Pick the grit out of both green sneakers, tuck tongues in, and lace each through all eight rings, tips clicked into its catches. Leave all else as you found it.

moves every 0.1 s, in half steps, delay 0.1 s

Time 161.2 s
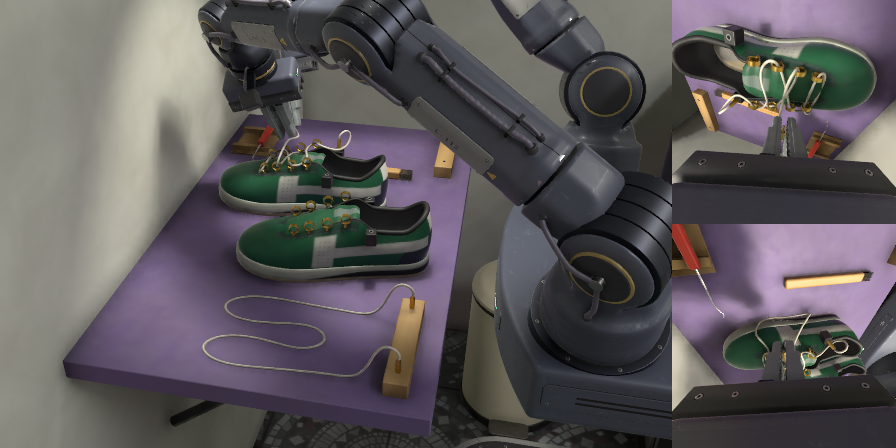C532 R479638540517589457596475487005e540556548 L478636529528591530404525513007e509567451

L540498467476508504500
L538508473478508504500
L525518480486506501500
L511524489
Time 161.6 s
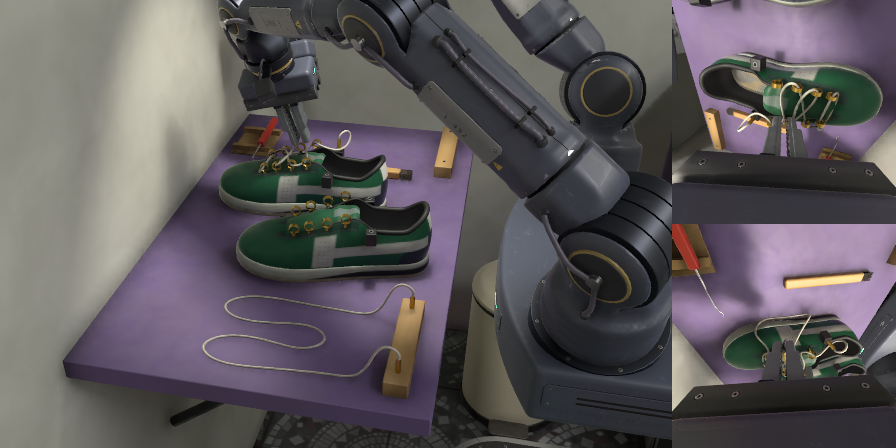C532 R479638540517589457596475487005e540556548 L484637524527595516404525514007e513564452

L496524496
L488516501
L488506501
L494500500
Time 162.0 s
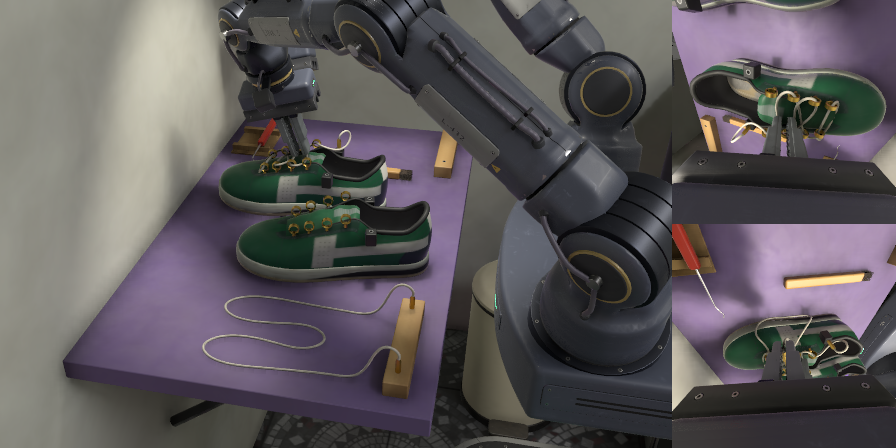C532 R479638540517589457596475487005e540556548 L483642524527595515404525515007e512566453

hold
hold
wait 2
R508502497498502500500 L502498498500500500506
R518504497496502500500
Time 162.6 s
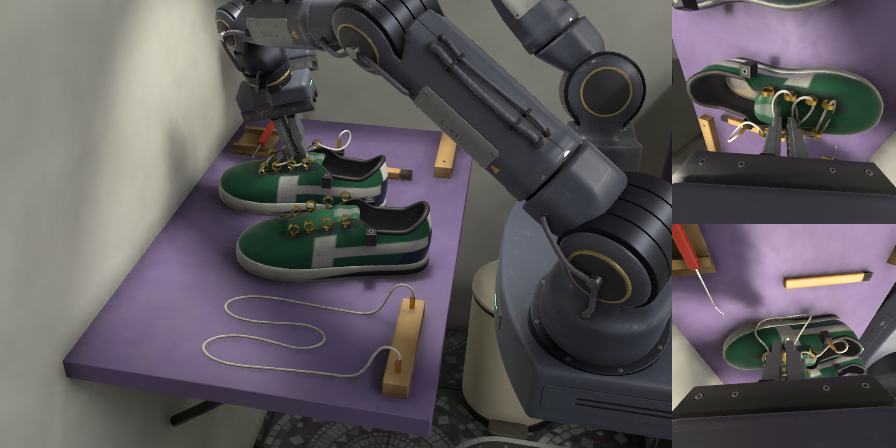C532 R480638540517589457596475487005e540556548 L482642524527595515404525515007e511566453

R526510494492502501500 L502496498
R529514492490504501500
R523516490492504501500
R512512493
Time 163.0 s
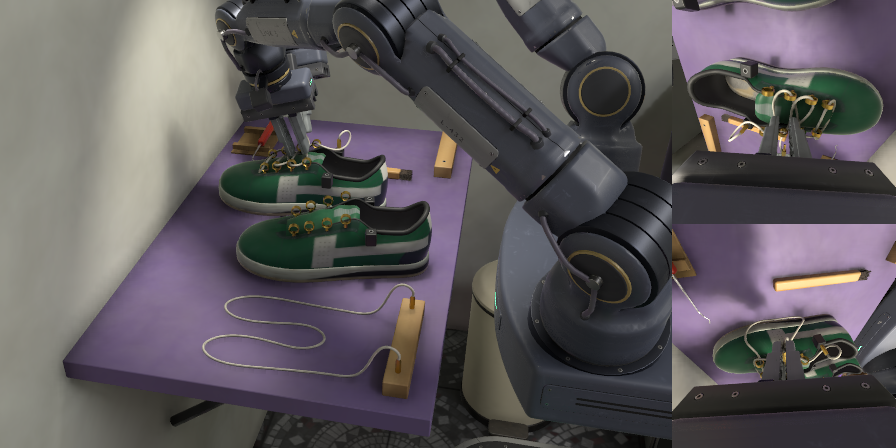C532 R484641539516586452596475486005e543555550 L482641524527595515404525515013e511566453

R504506494
R502502496
hold
hold
R502502494
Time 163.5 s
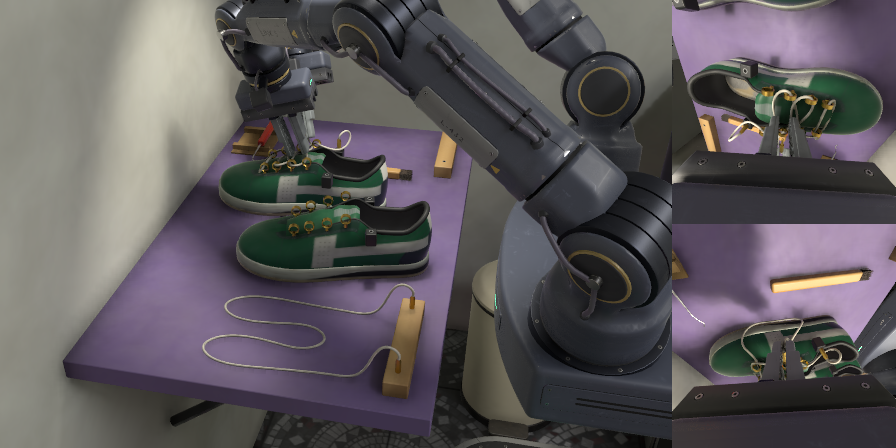C532 R485643538515586451596475486005e543555550 L482641524527595515404525515013e511566453

R503506488 L502498500
R503506482496500500500 L502498502500498502500
R500502478490502503500 L502498502
R498500478484504503500 L502498502496500500500
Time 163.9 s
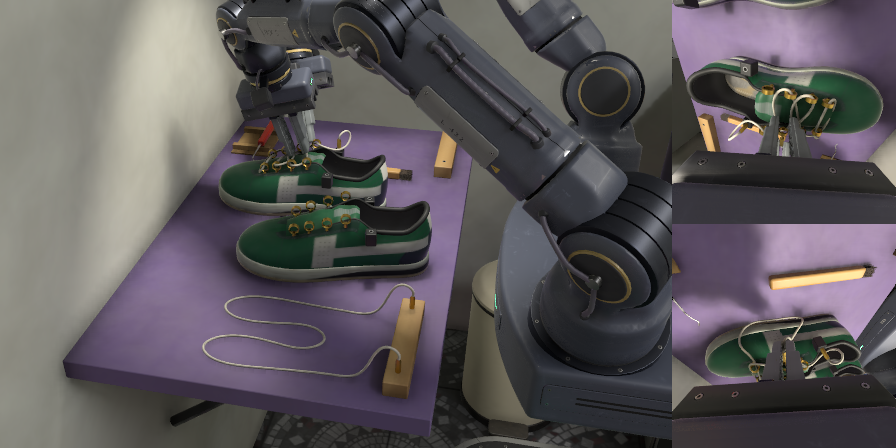C532 R485644535515585449596475486005e543555551 L483641525526595515404525514013e512566454

R499500480480506503500 L502498500492504501500
R499500482476508504500 L502500498486506501500
R501498484476508504500 L502500496482506503500
R501498488480506501500 L502500496482504503500
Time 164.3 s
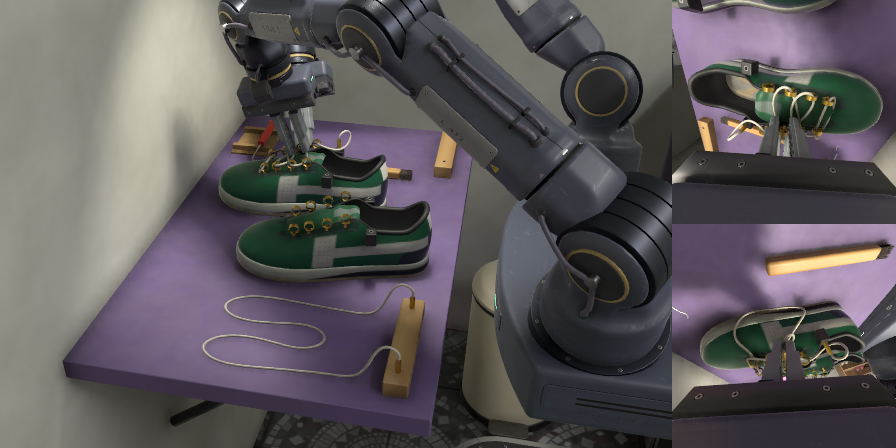C532 R484644532510576435596475485005e543557555 L482641525526596505404525515013e513569459

R501498492486504501500 L502498496488502503500
L502498496494502500500
hold
hold
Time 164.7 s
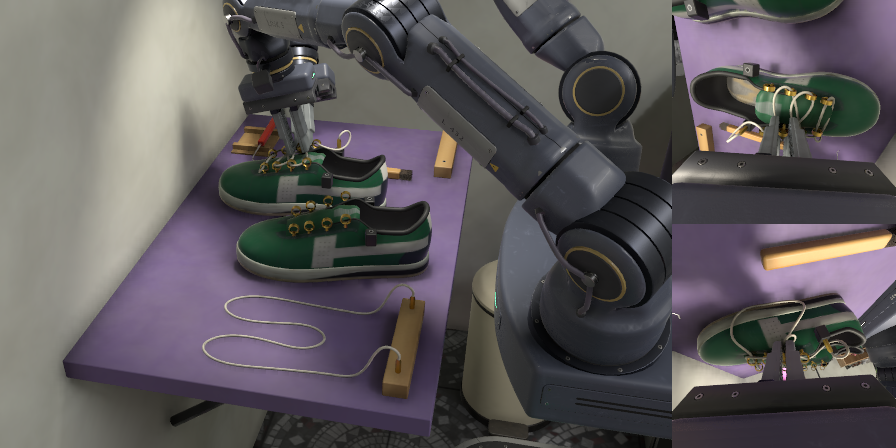C532 R484644531508572431596475485005e544559557 L483641524525597499404525515013e514571462

hold
L502500498500500500487
hold
hold
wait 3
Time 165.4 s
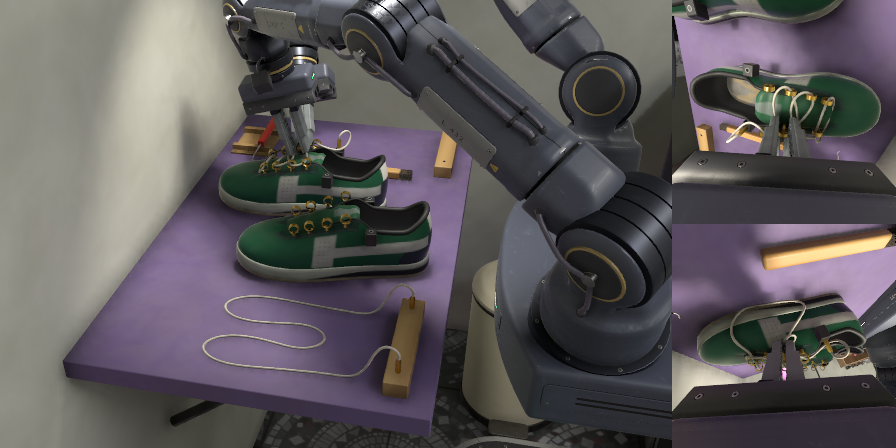C532 R484644531508572431596475485005e544559557 L483642524525597499404525515013e514572462

hold
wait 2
L502498496
hold
hold
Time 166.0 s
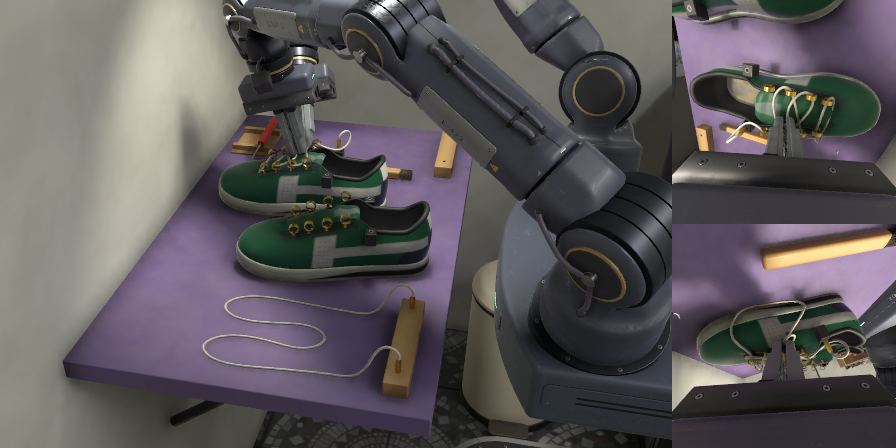C532 R484644531508572431596475485005e543559557 L482641524525597499404525515002e514571462

R500500498500500500510
R500500498500500500508
hold
R502498500
hold
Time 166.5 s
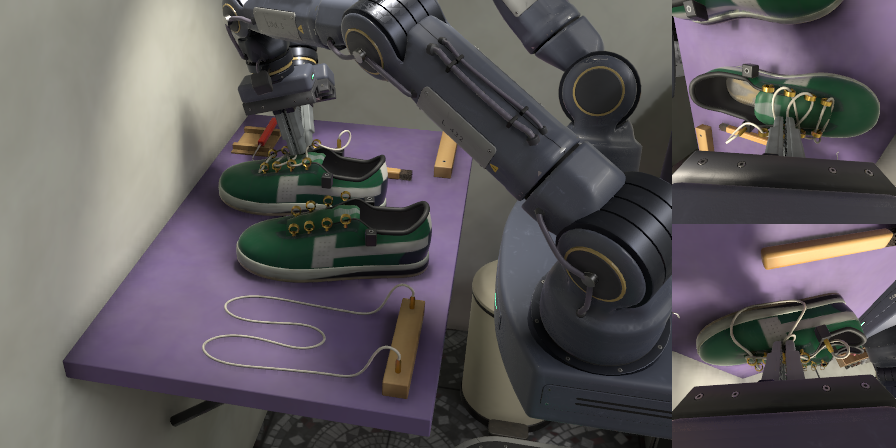C532 R484644531508572431596475485013e543559557 L482642524525597499404525514002e514571462

hold
R502496500 L500498496
R500490504 L499496490
R501486508 L497494482502498500500
